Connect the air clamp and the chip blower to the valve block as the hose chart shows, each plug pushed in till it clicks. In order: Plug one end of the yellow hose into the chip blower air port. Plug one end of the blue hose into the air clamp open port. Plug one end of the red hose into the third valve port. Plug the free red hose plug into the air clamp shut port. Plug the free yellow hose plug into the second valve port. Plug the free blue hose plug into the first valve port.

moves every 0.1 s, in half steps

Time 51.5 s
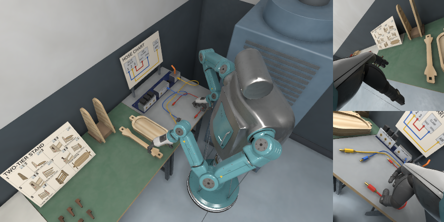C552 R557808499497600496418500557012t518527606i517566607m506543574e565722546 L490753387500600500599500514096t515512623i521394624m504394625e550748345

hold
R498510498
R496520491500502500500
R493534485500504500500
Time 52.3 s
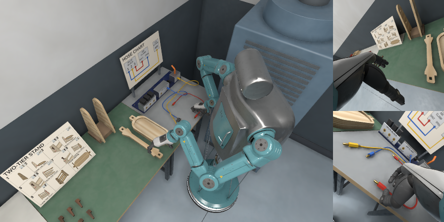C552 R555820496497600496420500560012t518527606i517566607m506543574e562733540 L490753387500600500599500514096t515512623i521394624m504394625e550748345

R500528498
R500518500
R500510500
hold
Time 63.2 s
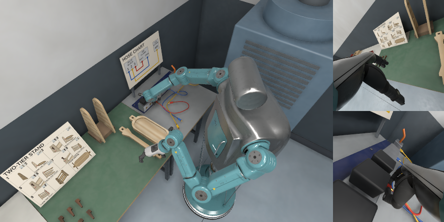C552 R476815523494600505561499579002t515534606i518558608m507545562e524732508 L480752374500600500599500514096t515512623i521394624m504394625e539748332

R477500509
R481500506
R479500507500498502500
hold
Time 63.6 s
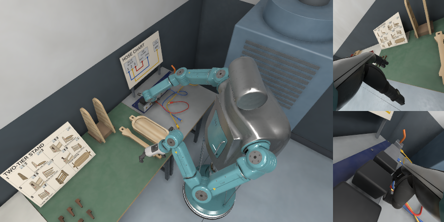C552 R475815523495600506561499579002t514535606i518558608m507545562e524732506 L480752374500600500599500514096t515512623i521394624m504394625e539748332

R479500507
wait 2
R486500503
R494500501
R500500500
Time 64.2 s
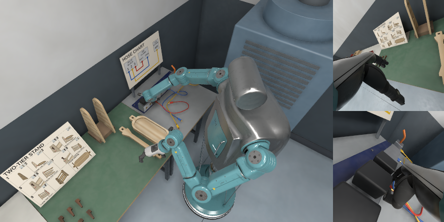C552 R475815523494600506561499579002t514535606i518558608m507545562e524732507 L479752374500600500599500514096t515512623i521394624m504394625e539748332

R505500497
hold
hold
hold
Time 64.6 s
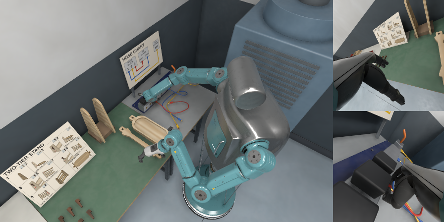C552 R475815523494600506560499580002t515535606i518558608m507545562e525732509 L479753374500600500599500514096t515512623i521394624m504394625e539748332

Rt502511494i502489493
Rt499500500i500499500
R502500500t500499500i500501500
Rt500498500i500502500
R500500500t500497500i500502500
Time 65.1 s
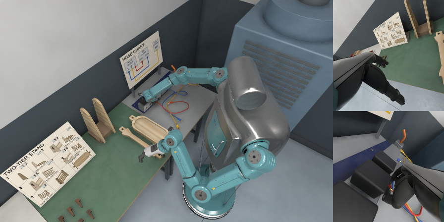C552 R475815523494600505560499580005t515533606i518560608m507545562e525732509 L479753374500600500599500514096t515512623i521394624m504394625e539748332

Rt500497501i500503500
Rt500494500i499507500m500499504
Rt501496500i499506499m500498507
Rt502498499m500499508
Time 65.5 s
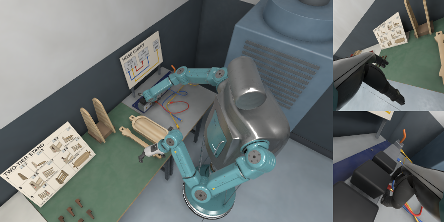C552 R475815523494600505560499580012t516528606i517566608m507544568e525732508 L479753374500600500599500514096t515512623i521394624m504394625e539748332

Rt502500500m500499507
Rm500500505
R502494498
R505486495
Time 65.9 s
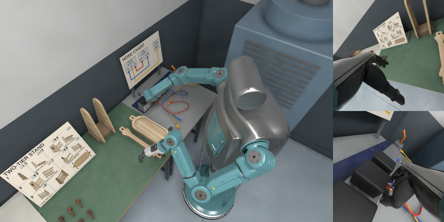C552 R476814522494600505560499580012t517528606i517567608m507543574e525731509 L479753374500600500599500514096t515512623i521394624m504394625e539748332

R513472493
R523458491500496500500
R533452493500488500500e532462552
R544452497500478500500
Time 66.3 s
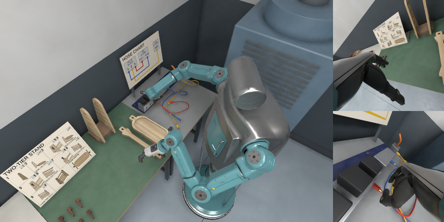C552 R481806521493600505555499583012t517528606i517567608m507543574e529726516 L479753374500600500599500514096t515512623i521394624m504394625e539748332

R554460505500468498500
R562474513497458497500
R565488519497450497500
R568500520498446498500
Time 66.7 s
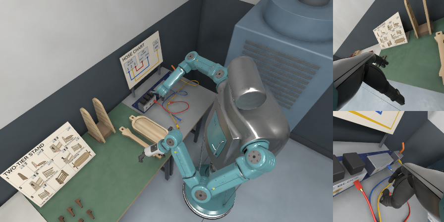C552 R494801523493600503527499596012t517528606i517567608m507543574e541718529 L479753374500600500599500514096t515512623i521394624m504394625e539748332

R566512522500446498500
R566522522499446496500
R562526519499450496500
R555526517498456498500
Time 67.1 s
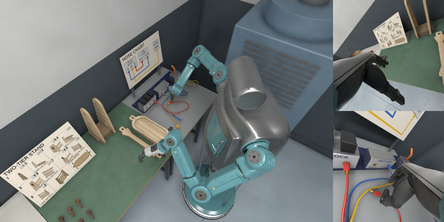C552 R507805528495600500490499599012t517528606i517567608m507543574e553710536 L479753374500600500599500514096t515512623i521394624m504394625e539748332

R544522513498466498500
R531514510500476498500
R515508505500486500500
hold
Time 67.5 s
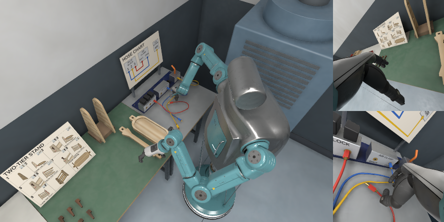C552 R512808529495600499474500597012t517528606i517567608m507543574e558707538 L479753374500600500599500514096t515512623i521394624m504394625e539748332

hold
hold
R500500500
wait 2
R496510501
R492520500
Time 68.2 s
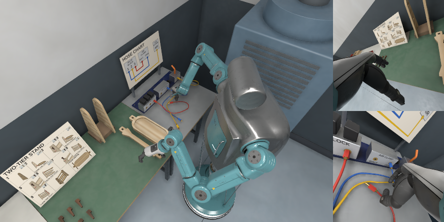C552 R512809529495600499474500597012t517528606i517567608m507543574e558707537 L479753374500600500599500514096t515512623i521394624m504394625e539748332

R487538499
R483550498
R483554498
R487548499
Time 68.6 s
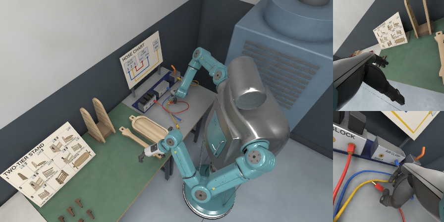C552 R509818529495600499474500597012t517528606i517567608m507543574e554715535 L479753374500600500599500514096t515512623i521394624m504394625e539748332

R496540499
R500528500
R500518500
R500510500
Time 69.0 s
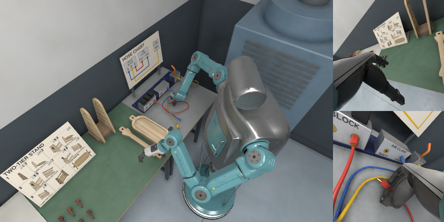C552 R508825529495600499474500597012t517528606i517567608m507543574e552719533 L479753374500600500599500514096t515512623i521394624m504394625e539748332

R500504500i500499500
hold
Rt500503500i500498500
Rt500505500i500496501
R500504498i500496501
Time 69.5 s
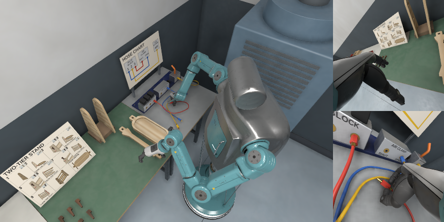C552 R508825529495600499475499597010t517530606i517566608m507543574e552720533 L479753374500600500599500514096t515512623i521394624m504394625e539748332

Ri501495500e491498498
Ri501494500
Rt500501500i500499499
R501504496498500498500t500502500
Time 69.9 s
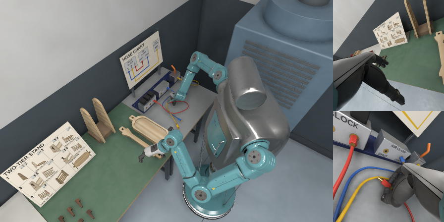C552 R508825530495600500475499597006t517533607i518563609m507543574e551719533 L479753374500600500599500514096t515512623i521394624m504394625e539748332

hold
R501504496t500503500
Ri500499500
Rt501498500i500499500
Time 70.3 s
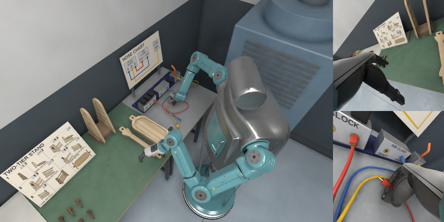C552 R508825529495600499475499597004t517535607i518565608m507543574e551719532 L479753374500600500599500514096t515512623i521394624m504394625e539748332

Rt501502497i501494498m500500499
Rt502511493i503487494m500500497
Rt502519488i504480488
Rt503518489i504481489m500500497
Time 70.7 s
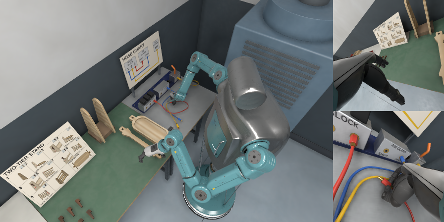C552 R508825529495600499475499597000t518537604i519562607m507544571e551719533 L479753374500600500599500514096t515512623i521394624m504394625e539748332

Rt502517490m500500497
Rm500500497
Rt502517490m500500497
Ri504480488m500500497
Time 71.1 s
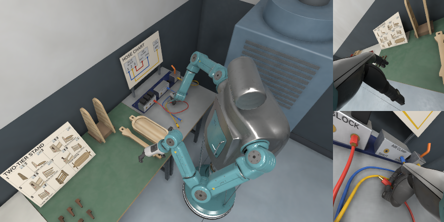C552 R508825529495600499475499597000t518539604i518562607m507544568e551719532 L479753374500600500599500514096t515512623i521394624m504394625e539748332

hold
R502502498t502517489m500500497
R502498498
R500488498
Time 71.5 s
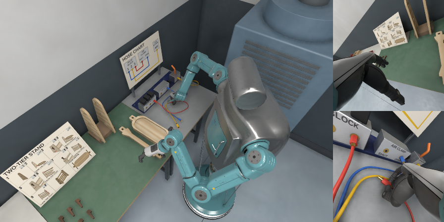C552 R508824529495600499475500597000t518539604i519562607m507544564e551719533 L479753374500600500599500514096t515512623i521394624m504394625e539748332

R500476498m500501498
R500462500498504500500
R502452500496508499500
R502444498494516499500
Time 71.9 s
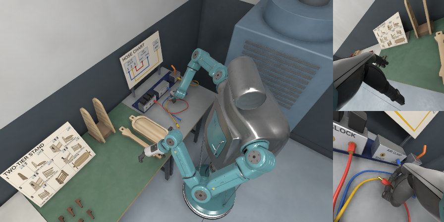C552 R508817529495600498477501597000t518539605i519562608m507545562e553714535 L479753374500600500599500514096t515512623i521394624m504394625e539748332

R503442495491528498500
R505446493487538499500
R507454492483544498500
R507470492482548500500
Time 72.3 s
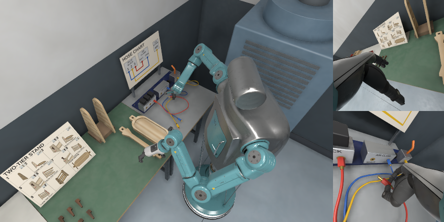C552 R510806527494599490502510599000t518539605i519562608m507545562e556707537 L479753374500600500599500514096t515512623i521394624m504394625e539748332

R505488493482550502500
R503504495484550501500
R500516500484548503500
R497522503485546505500
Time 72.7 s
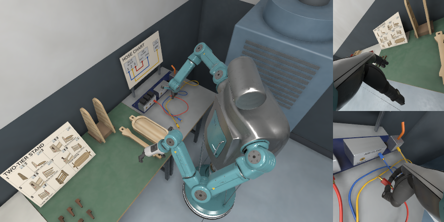C552 R510806526487597481536522591000t518539605i519562608m507545562e556707537 L479753374500600500599500514096t515512623i521394624m504394625e539748332

R493524506487540507500
R493520506489532506500
R493514506493522504500
R497506505497512503500
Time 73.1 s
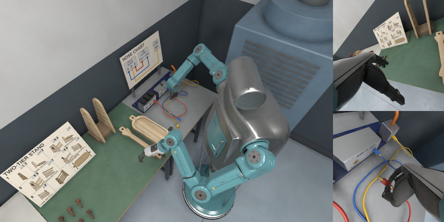C552 R508810527479595478555531577000t518539605i519562608m507545562e554709536 L479753374500600500599500514096t515512623i521394624m504394625e539748332

R498502502
hold
hold
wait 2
R493500504
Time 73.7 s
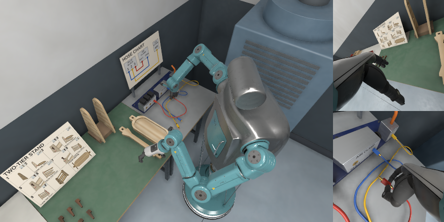C552 R508810527477595478557531576000t518539605i519562608m507545562e554709536 L479753374500600500599500514096t515512623i521394624m504394625e539748332

R482500510500502500500
R467500519
R457504526500504500500
R453512529
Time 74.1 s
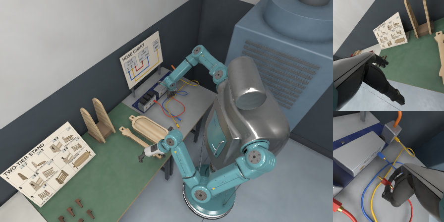C552 R502811531477595478558531575000t518539605i519562608m507545562e552711535 L479753374500600500599500514096t515512623i521394624m504394625e539748332

R457520526500502500500
R466522522
R475520518
R484512512
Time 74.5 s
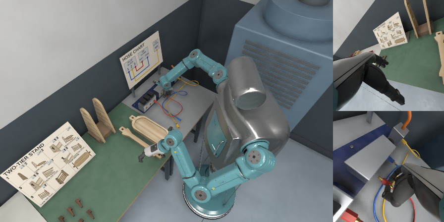C552 R494815535477595478558532575000t518539605i519562608m507545562e547716532 L479753374500600500599500514096t515512623i521394624m504394625e539748332

R491506506
hold
hold
hold
hold
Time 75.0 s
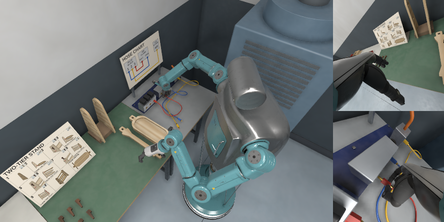C552 R493816536477595478558532575000t518539605i519562608m507545562e546717531 L479753374500600500599500514096t515512623i521394624m504394625e539748332

R501498504
R499498506
R495500505500502500500
R493500504
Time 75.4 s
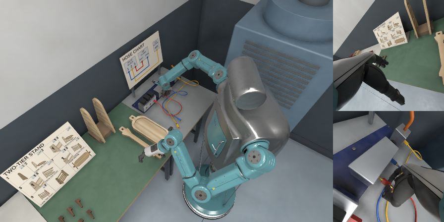C552 R493816537477595478559532574000t518539605i519562608m507545562e546717531 L479753374500600500599500514096t515512623i521394624m504394625e539748332

R493500504
R493500506
R493500506
R493498506
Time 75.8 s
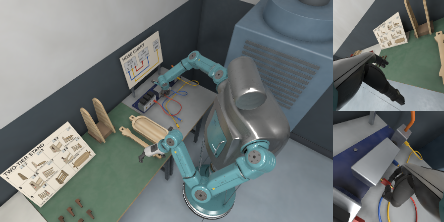C552 R492815538477595478559531574000t518539604i519562608m507545562e545718531 L479753374500600500599500514096t515512623i521394624m504394625e539748332

hold
hold
R497500503
hold
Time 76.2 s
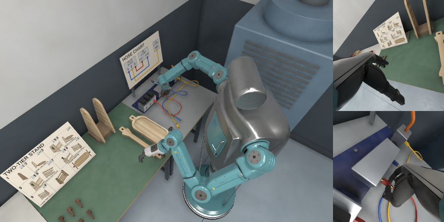C552 R492815538477595478559531574000t517539604i519562608m507545562e545718531 L479753374500600500599500514096t515512623i521394624m504394625e539748332

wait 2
R493500504
R489500506
R486498509i504479486
R484498510
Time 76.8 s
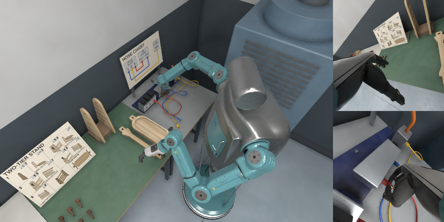C552 R491815539477595478559531574000t517539604i518562608m507545562e544718530 L479752374500600500599500514096t515512623i521394624m504394625e539748332

R483498508
R481498508e486498493
R482498510
R480498511
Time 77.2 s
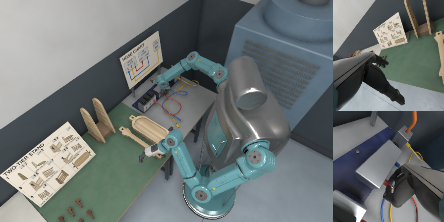C552 R490815539477595478560531574000t515539604i518562608m507545562e543718529 L480752374500600500599500514096t515512623i521394624m504394625e539748332

R479498509
R477496509
R476496511500498502500
hold
